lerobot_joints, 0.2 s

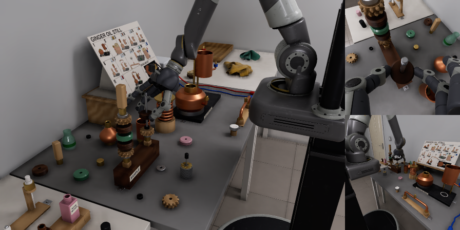R joints -11 22 -10 135 80 43 -63, 517 172 979, 31 57 -76, 88 -48 0, 47, tips 0 -37 175, 30 95 176, 0 33 178, -30 95 176. Torso joints 803. Base. Camera 17 1076 1477, 36 -82 -44, -91 -41 0
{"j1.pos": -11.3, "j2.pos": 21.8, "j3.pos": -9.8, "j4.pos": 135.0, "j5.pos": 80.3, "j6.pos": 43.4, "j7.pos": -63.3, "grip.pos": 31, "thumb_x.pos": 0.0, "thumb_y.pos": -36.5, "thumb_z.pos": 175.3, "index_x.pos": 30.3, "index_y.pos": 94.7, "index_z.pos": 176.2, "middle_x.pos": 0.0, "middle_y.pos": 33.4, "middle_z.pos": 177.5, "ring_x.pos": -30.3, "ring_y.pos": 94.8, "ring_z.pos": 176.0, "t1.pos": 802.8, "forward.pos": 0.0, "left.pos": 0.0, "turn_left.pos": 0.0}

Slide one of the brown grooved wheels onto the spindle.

{"j1.pos": -10.5, "j2.pos": 25.7, "j3.pos": -9.1, "j4.pos": 135.1, "j5.pos": 85.9, "j6.pos": 44.3, "j7.pos": -70.3, "grip.pos": 21, "thumb_x.pos": 0.0, "thumb_y.pos": -25.0, "thumb_z.pos": 172.5, "index_x.pos": 30.3, "index_y.pos": 94.3, "index_z.pos": 176.4, "middle_x.pos": 0.0, "middle_y.pos": 15.6, "middle_z.pos": 172.6, "ring_x.pos": -30.3, "ring_y.pos": 94.7, "ring_z.pos": 176.0, "t1.pos": 802.8, "forward.pos": 0.0, "left.pos": 0.0, "turn_left.pos": 0.0}
